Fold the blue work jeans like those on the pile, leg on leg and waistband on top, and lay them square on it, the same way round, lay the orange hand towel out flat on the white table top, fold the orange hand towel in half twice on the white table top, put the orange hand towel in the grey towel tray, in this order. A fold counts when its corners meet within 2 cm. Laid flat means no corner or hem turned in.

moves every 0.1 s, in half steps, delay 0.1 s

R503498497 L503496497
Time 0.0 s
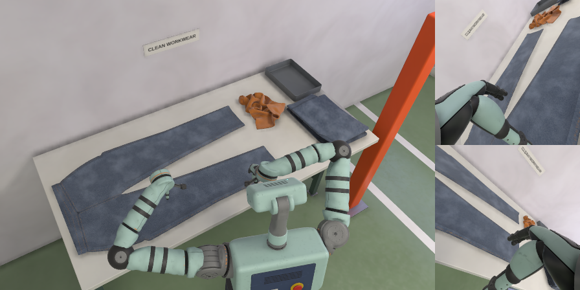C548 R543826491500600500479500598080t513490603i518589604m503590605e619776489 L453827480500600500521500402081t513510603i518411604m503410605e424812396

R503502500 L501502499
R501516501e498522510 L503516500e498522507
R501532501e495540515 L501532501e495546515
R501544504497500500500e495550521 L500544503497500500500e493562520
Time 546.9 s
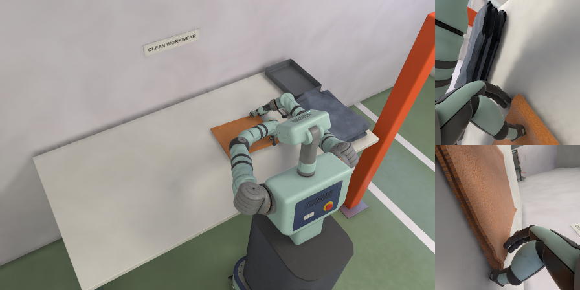C548 R560884648465584541410482460043t512512604i518567605m504567605e631847579 L583884606476593529412492453043t513489605i518433605m503433605e528819529

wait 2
Rt503500500
Rt502502500i500498500m500498500 Lt500498500i501502500m500502500
R500502497501498499500t502504500i500497500 L500502497t500495500i500503500
R501502499502498496500t502510499i500494499m500497499 Lt501490498i500506499m500503499
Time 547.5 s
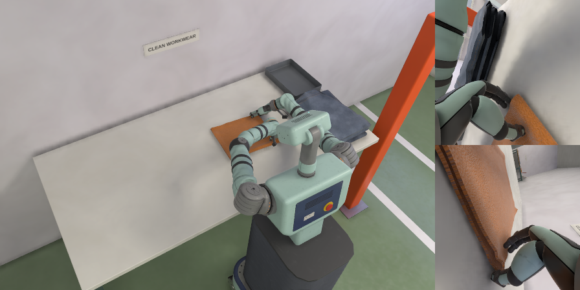C548 R560884648465584541410482460042t511512604i518567605m504567605e631847579 L583884606476593529412492453043t512489605i517433605m503433605e528820529

R501502499t503517497i500489498m500495498 L501502499t502484497i500510499m500505499
R501500499t503519496i500487497m500493498 Lt502485497i501511499m500506499
R504500499t502515497i500488498m500493499 L501500499t501486497i501511499m500507499
Rt501509498i500491499m500494500 L503500500500500503500t501488497i500510498m500507499
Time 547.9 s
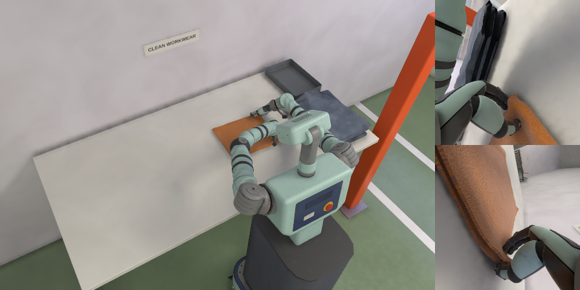C548 R560885648466585541410484459021t513526602i517559604m504562604e630847579 L584885606476593529412492453024t513476603i517441604m503438605e529820529

R504500499500500500500m500496500 L504500499t501492498m500506499
R506500500500500503500t500501500m500497500 L503498497500500503500t501496500i500504500
Rt500499501 L501498499t501499501i500501501
R504502499i500496500m500498501 L503498500499500501500t501500501m500501501
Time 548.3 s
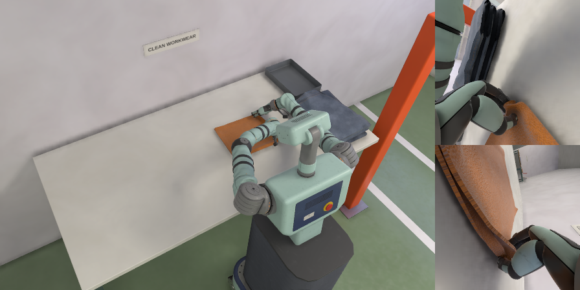C548 R561885649465584541410482459009t514533601i517554604m504556604e631847579 L584885606475592529412491453010t513469601i517448603m503445604e531820529

R504502499 L504498499497500503500t500500501m500501501
R504502499499502501500t500502500i500495499m500498500 L503500500t500498500i500501500m500502501
R506502500t500506499i500492498m500496499 L503500500500500503500
R506502500t501508498i500491498m500496499 L503500500500500503500t501496499i500502500m500502500
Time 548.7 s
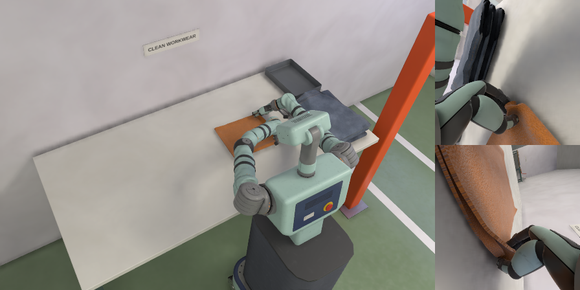C548 R562885649464584541410481460010t513532602i517554605m504554604e631847579 L585885607473592528413489453010t513471603i517449604m503447605e534820529

R504502499500500500500t501509497i500489497m500495499 L503500500499500501500t501494498i500503499m500503499
R504502499499500501500t501509497i500489497 L503500500499500501500t501492498i500504499m500503499
R506502500499500501500t501510496i500488496 L503500500498500504500t502486495i500507497m500505498
Rm500496498 L504500499i500508497
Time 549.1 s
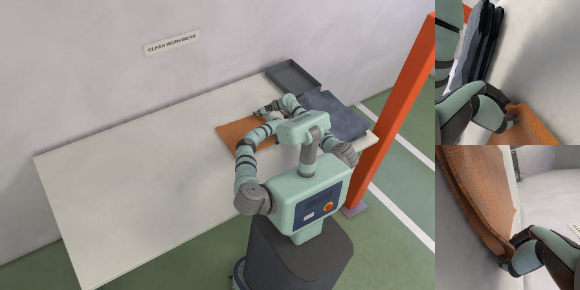C548 R562885649463584540411480460005t514534602i517552605m504551604e631847579 L586885607472592527413487453007t513470603i517451604m503449604e536821529

R504502499499500501500t501510496 L504500499500500503500t502487496
R504502499 L503500497498500504500t502487495m500503499
R503502500500500500500t501510496i500488496m500496499 Li500508497e509514498
Lt502487495m501504499
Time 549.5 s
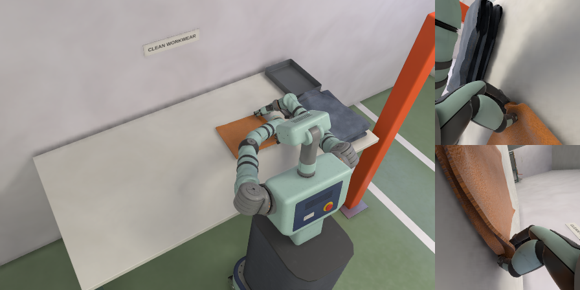C548 R563885649461583539411478460005t514534602i517552605m504551604e631847579 L586885607469591526413483453004t513467603i517451604m503451604e539821529

L499500499e502520496
R503504497500500500500t501511496 L501500499i500509497e510516496
R504504499 L501500499499500501500e516504497
R504504499499500501500m500496499 L501500499e516500499
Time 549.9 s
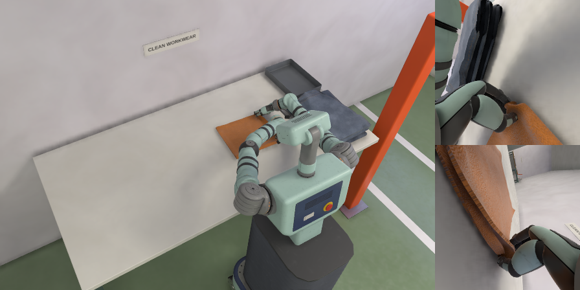C548 R563885650461583539411477460004t514534602i517552605m503551604e631847579 L587885607469591525413483453003t513467603i518452604m504452604e540824529

R504504499i500487496m500495499 L501502499500500503500t502486495e513502499
Li499509497
Lm500504499
Rt501512496m501495498
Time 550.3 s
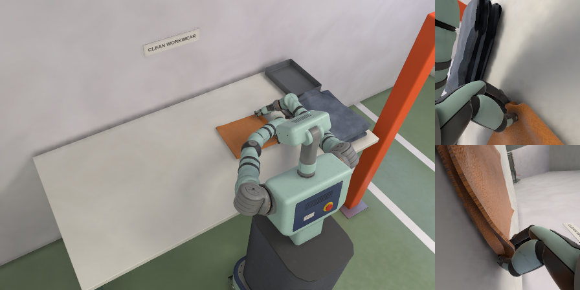C548 R564885650460583539412476460004t514534602i517552605m503550605e631847579 L587885608467591525414481453003t513468603i518452604m504452604e542823528

Lt502485494
Rt501512495i500486495 Li500509497
R501504499t501512495m500494498 Lm500504498
hold
Li499509496
Lt502484494
hold
R501504499 L499500499t502484494
R501498499 L499494499
R500490497 L497488497
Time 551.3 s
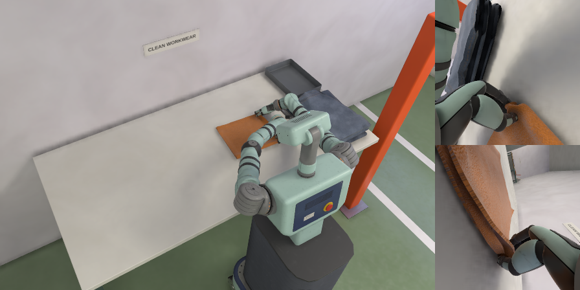C548 R564884650460583539412476460004t514535603i518552605m503550605e631847579 L587884608467591525414481453003t513468603i517452604m504453604e542823528

R499480496 L496480496i500510496e491482505
R495470494 L495472494500500500500t501490497i500507498m500502499e491474505
R492464491501500499500t500508497i499491497m500496498 L492466491t501495498i500504499m500501500
R489462488t499503499i499494498m500498499 L489464488
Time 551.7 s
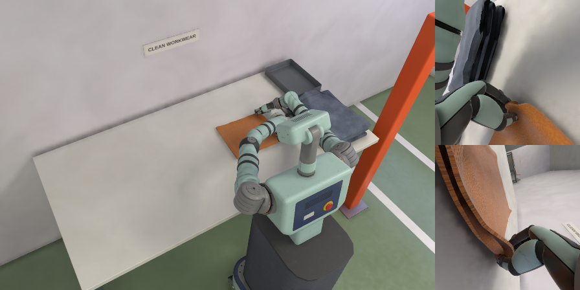C548 R563880650460583539411476460003t514534603i518551605m503550605e633847579 L586880608467591525414481453003t513467604i518452605m504452604e539819529

R485464487501500499500 L482464486
R481466488501500499500 L479466486500500497500
R477466486501500499500 L477468483t501492497i500506498m500502499
R474468483502500496500 L473470482500500497500t500493498i500504499
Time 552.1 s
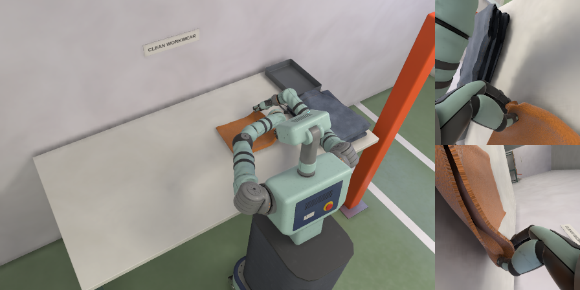C548 R560873648462583540411478460004t514533603i517551605m503550605e634846580 L583873605468591525413482453004t513468603i517452605m504452605e531814530

R473472482 L471472483t501492497i500505498
R473474482501498499500 L471474483500500497500t501490497i499506498m500503499
R471478480503498497500 L471478480502500496500t501492497i500505498m500502499
R470480482502500496500 L468482480503500494500t500493498
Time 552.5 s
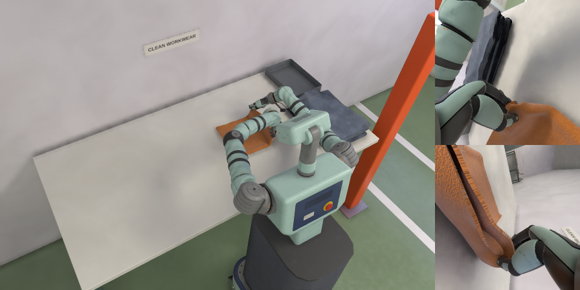C548 R554868645464584541411481459004t514533603i517551605m503550605e632844580 L577868602470592526413485453003t513468604i517452605m504453604e521809529

R468480480502500496500 L467484481503500494500
R467484479502500496500 L467484481503500494500t501491497i499506498
R467484479503500494500 L467484479502500493500t500493498i499505499
R467486479503500494500 L466486477502500493500t501491497i499506498
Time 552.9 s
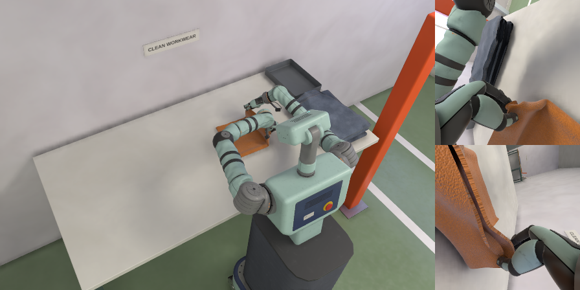C548 R546865641467585542410485460004t514533603i517551605m503550605e629843581 L569865599474592529412490453003t513468604i518452605m504452605e510807526

R466488480502500496500 L466490480503500494500t501489496i500507497m500503499
R466492480502500496500 L466494480503500494500t501491497i500506498
R467496479503500494500 L466498480502500493500t501494498i500504498m500502499
R467500479503500494500 L466502480502500493500
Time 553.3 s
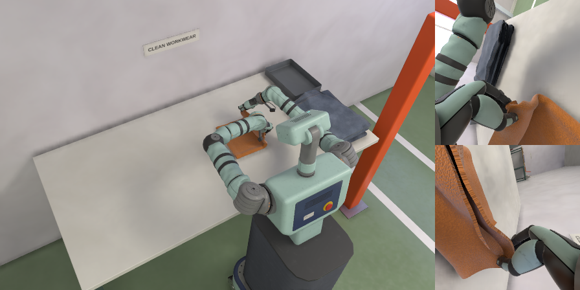C548 R539863637470585543409489459005t514533603i517551605m503550605e625842581 L562863595478593531412495453003t513468604i518452605m504452605e500807522

R467504479502500496500 L464506478503500494500
R467506479502500496500 L466508477505500493500
R467508479503498494500 L467510479503500492500
R468510480503500494500 L467512481502500493500
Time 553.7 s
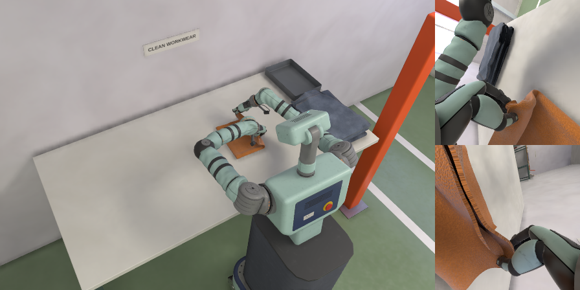C548 R532865633473585545409493459005t514533603i517551605m503550605e620841580 L554865590483593534412501453003t513468603i518451605m504452605e491810516

R470512482502500496500 L470514482503500494500
R473514482502500496500 L473514482503500494500
R475516482504500496500 L474516483502500496500
R477518483504500496500 L475520485502500496500
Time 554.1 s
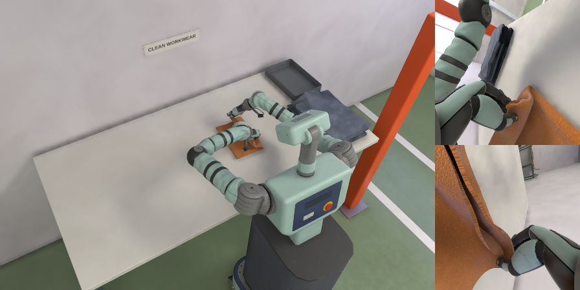C548 R525869629477586546409497459005t514533603i517551605m503550605e614841578 L548869587488593536412506453003t513468603i518451605m504452605e484814510

R478518485502500496500 L479520486502500496500
R484516488 L484518488
R489512491501500499500 L486514491501500499500
R493508493501500499500 L492508494
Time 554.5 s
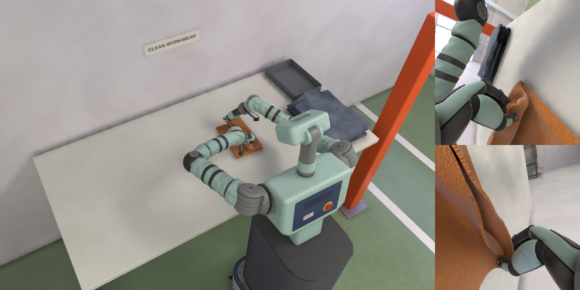C548 R520874627479586547409500459005t514533603i517550605m503550605e609841576 L543874585490592537412509453003t513468603i518451605m504452605e480818506

hold
hold
L503498497
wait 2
R503498497
hold
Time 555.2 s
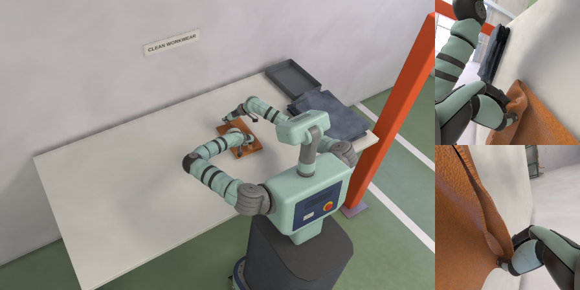C548 R520875627479585548409501459005t514533603i517550605m503550605e608841576 L542875584490592537412510453003t513468603i518451605m504452605e479819504

hold
hold
R499498496 L499498496
R497498494 L497500494501500499500
R493500493501500499500 L495500494
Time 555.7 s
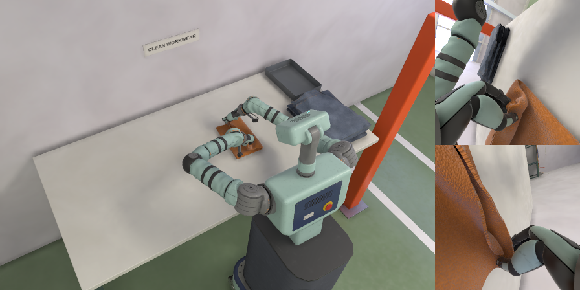C548 R519875626479585548409501459005t514533603i517550605m503550605e608841576 L542875584490592537412510453003t513468603i518451605m504452605e479819504

R491502490 L493502493
R489504488500500497500 L492504491500500497500
R489506488 L492506491
R488508490 L490508492
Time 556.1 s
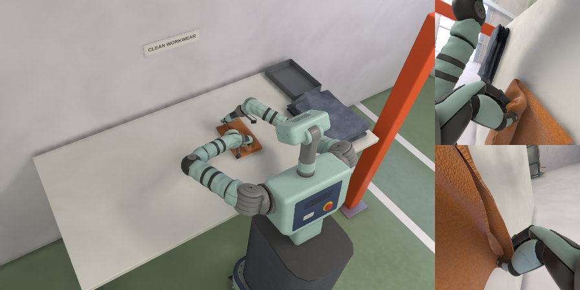C548 R517876625480586548409502459005t514532603i517550605m503550605e606841575 L541876583492592538412511453003t513468603i518451605m504452605e478820502

R488508490 L490508492
R492508491 L493508493
R495508491 L496508493
R496506493 L496506493
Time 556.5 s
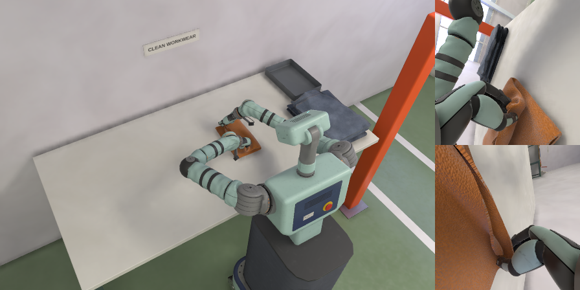C548 R515879623481586548409503459005t514532603i517550605m503550605e604841573 L538878582492592538412512453003t513468603i518451605m504452605e477821501

R499504496 L496502496
R500500497 L500500497
hold
hold
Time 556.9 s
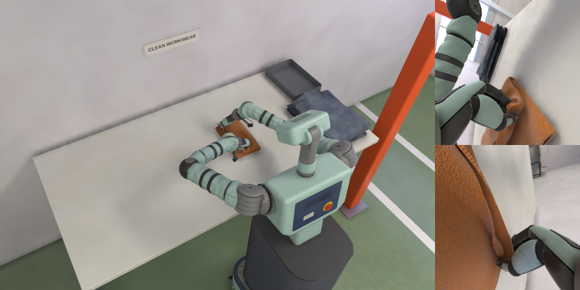C548 R514880623481586548409503459005t514532603i517550605m503550605e603841573 L538880581492592538413512453003t513468603i518451605m504452605e476822500

hold
hold
hold
L503498500
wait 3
